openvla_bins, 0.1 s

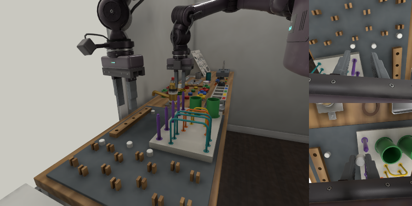R 118 -83 734, 5 94 34, 90 11 -43, 19. L -75 -1 424, 6 94 33, -75 -18 63, 40. Base. Camera 327, -5 -94 -33

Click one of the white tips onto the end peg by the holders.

131 130 127 128 128 128 1 128 128 128 128 128 128 94 128 128 128
